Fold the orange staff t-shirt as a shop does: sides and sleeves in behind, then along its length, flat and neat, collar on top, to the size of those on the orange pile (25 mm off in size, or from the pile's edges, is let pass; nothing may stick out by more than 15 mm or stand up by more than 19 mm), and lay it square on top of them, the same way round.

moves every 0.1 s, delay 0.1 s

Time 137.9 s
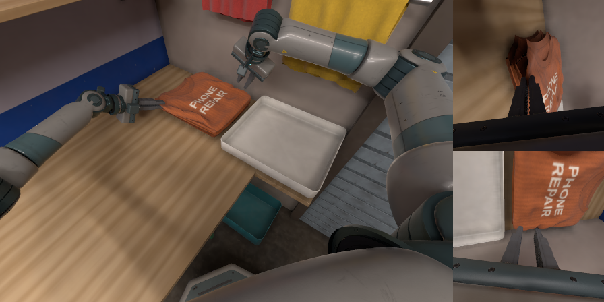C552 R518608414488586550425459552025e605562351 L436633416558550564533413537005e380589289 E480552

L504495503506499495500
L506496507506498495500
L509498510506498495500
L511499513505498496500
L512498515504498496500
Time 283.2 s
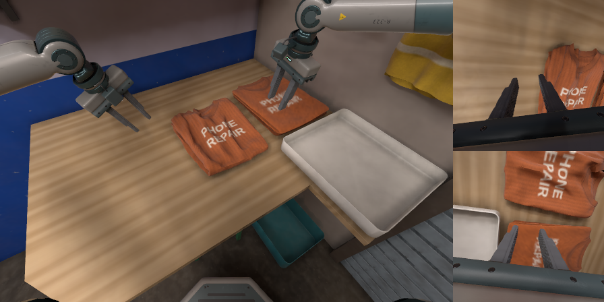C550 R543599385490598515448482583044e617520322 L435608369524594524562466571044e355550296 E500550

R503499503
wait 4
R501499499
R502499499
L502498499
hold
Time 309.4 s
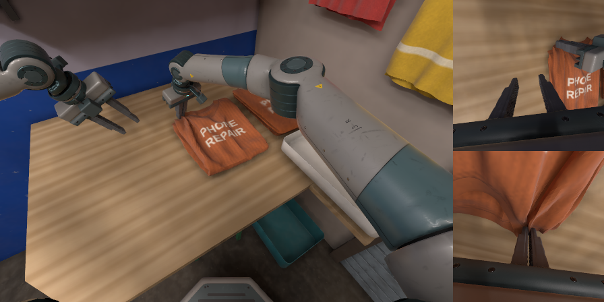C550 R455634409475593528427500432004e539556339 L428606365527590535576458550044e348551283 E500550

R501501499 L500499500
R502499498500500500495
R502500498500500500500
hold
R501501498
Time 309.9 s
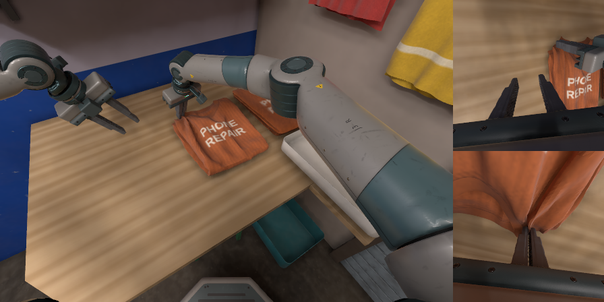C550 R455634409475593528426500432004e539556339 L427606365527590535575458550044e348551283 E500550

hold
L501499499
R501502499
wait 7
R502497498
R503494496500501500500
R505488495500502500500
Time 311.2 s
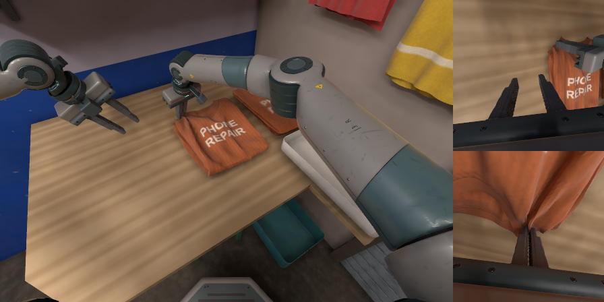C550 R455634409475593528426500432004e538556339 L427606365527590535576458550044e348551283 E500550

R507482493500503500500
R509475492500504500500
R511470491500505500500
R514467489499506500500
R517464487499507500500
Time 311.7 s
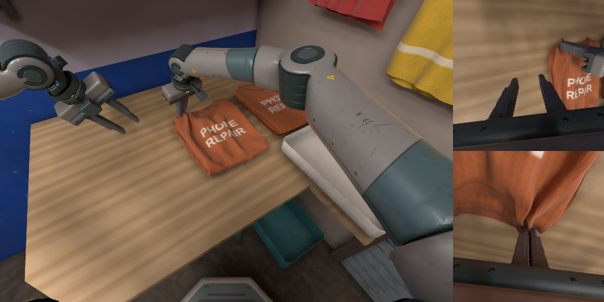C550 R457628407476593529424500435004e543550340 L428606364527590535576458550044e348551283 E500550

R520462486498510500500
R522461485498513499500
R525462484497516499500
R527462484497517499500
R529463485497517499500
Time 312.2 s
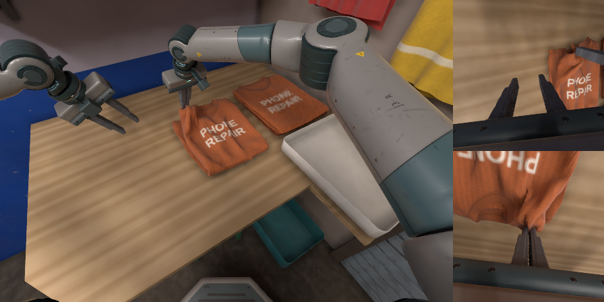C550 R464614402480593530416500446004e551539341 L427606364527590535576458550044e348551283 E500550

R530463485497517499500
R532465484497517498500
R532466483497517498500
R533468483496517498500
R532470482496517499500
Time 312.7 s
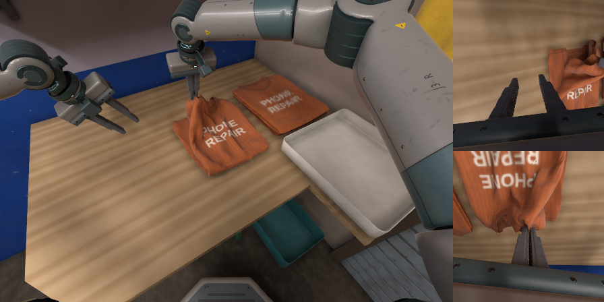C550 R475601397489594531406500466004e559527339 L427606365527590535575458550044e348551283 E500550

R532472482496517499500
R531474481496518500500
R532475481496518500500
R531476480496518500500e517478492
R532477479496518500500e517479492
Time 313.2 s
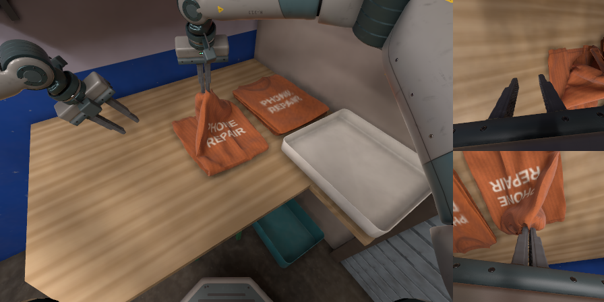C550 R487591390496596528401499489004e567518337 L427606365527590535575458550044e348551283 E500550

R532478478496518500500
R532480478496519500500
R532481477495518500500
R531482478495518500500
R529484479496516500500
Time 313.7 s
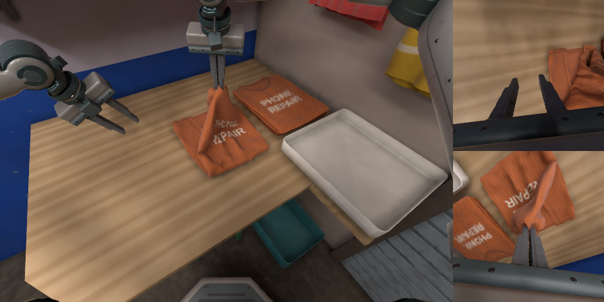C550 R498583383502597524401499513004e575510333 L427606365527590535575458550044e348551283 E500550

R526486480496515500500
R524489482497513500500
R521490484497512500500
R518493486498510500500
R515494489498508500500
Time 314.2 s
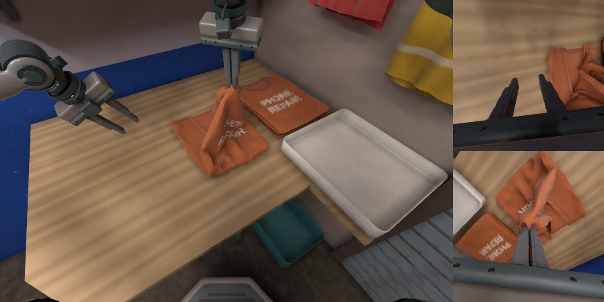C550 R508578376506598518405500532004e583506330 L427606365527590535575458550044e348551283 E500550

R512495491498506500500
hold
R504498496
R502499497500501500500
hold
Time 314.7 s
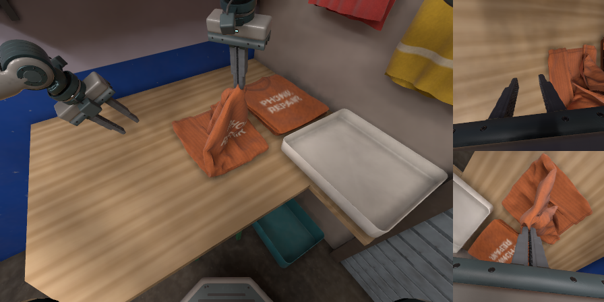C550 R512576373507599516408501539003e586505329 L427606365527590535575458550044e347551283 E500550

hold
hold
hold
hold
hold
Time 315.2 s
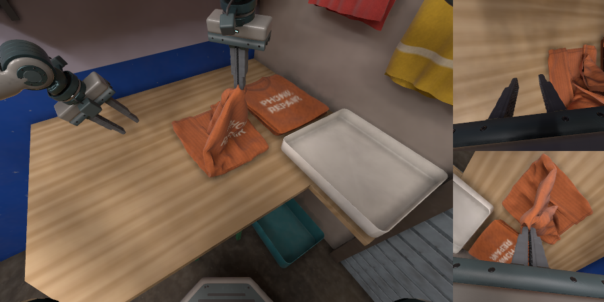C550 R512576373507598516408501539003e586505329 L427606365527590535575458550044e347551283 E500550

hold
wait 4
L503499501500500501492
L506500504500500502500
L511501509500500503500
L515503513499500504500
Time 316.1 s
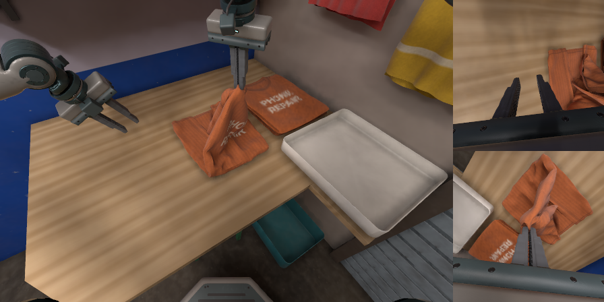C550 R512576373507598516408501539003e586505329 L428606365526590535576458550036e348551284 E500550

L519505517499500505500
L522507520499500506500
L523509523499500507500
L524510523499500507500
L523512523498500508500
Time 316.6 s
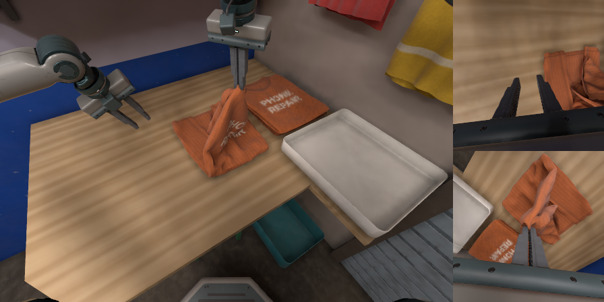C550 R512576373507598516408501539003e586505329 L435609373520592533579465551036e355552295 E500550

L523513522498500508500
L521515522499500508500
L521515522499500507500
L520516521499500507500
L520517520499500508500
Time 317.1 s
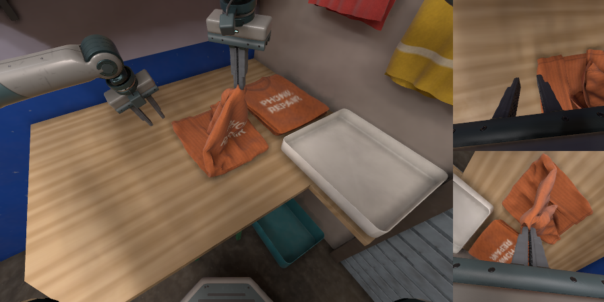C550 R512576373507598516408501539003e586504329 L443615381511594531582474551036e366553309 E500550

L520518520499500508500
L519520520499500508500
L518521519499500508500e534504526
L516522517498500508500
L512521514499500507500
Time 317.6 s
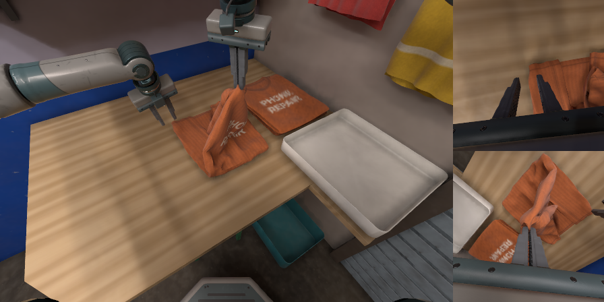C550 R512576372507598516408501539003e585504329 L450623389501596529584483552036e378555320 E500550

L508520511499500506500
L504518507
L502516505
L501513504
L501510502
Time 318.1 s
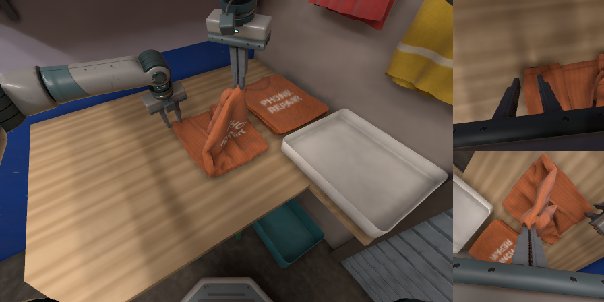C550 R512576372507598516408500539003e585504329 L452630393495596527585489552036e386557325 E500550

L501506501
hold
hold
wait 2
L500500500
L500502500
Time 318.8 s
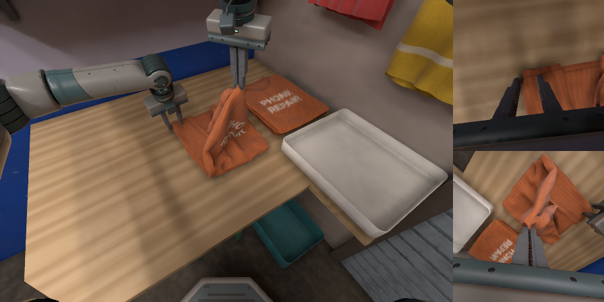C550 R512576372507598516408500539003e586504329 L452632394495596527585489552036e387558325 E500550

L500503500
hold
hold
hold
hold
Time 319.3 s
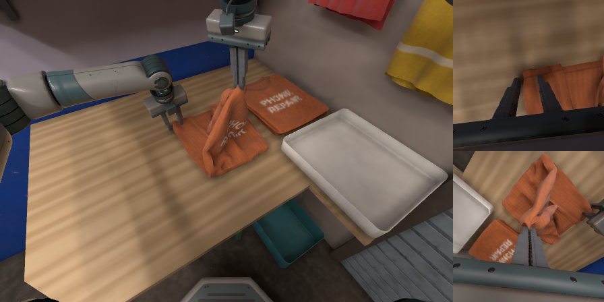C550 R512576372507598516408500539003e586504329 L452634394495596527585489552036e387559325 E500550

L501500500
L501500500500500501496
L502501500
L502500500500500500496
L503500501
L503499501500500500495
L503500501
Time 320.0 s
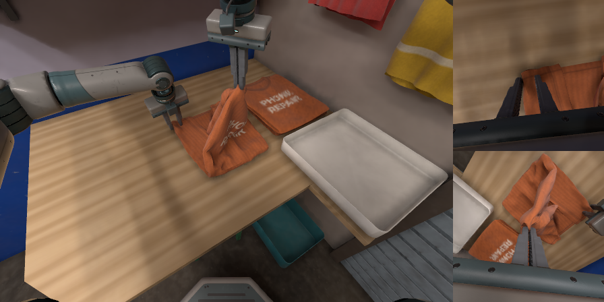C550 R512576372507598516408500539003e585504329 L452634395495596527585490552028e388559326 E500550

L503500501500500500497
L503500501
L504500501500500500495
L504500501
L503501501500500500496
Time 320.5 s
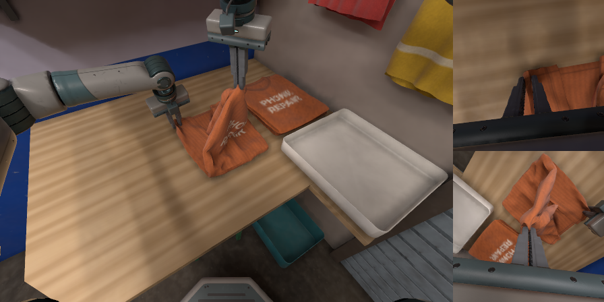C550 R512576372507598516408500539003e585504329 L453634396495596527585490552015e389559326 E500550

L503500502
L503501501500500500497
L503500501
L503501501
hold
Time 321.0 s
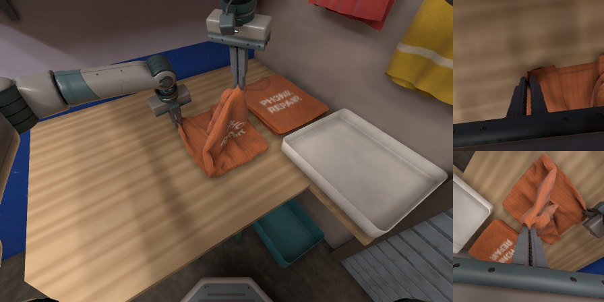C550 R512576373507598516408500539003e585504329 L455634397495596527585490552008e390560327 E500550

hold
hold
L500501499
L500501499500500500495
hold
hold
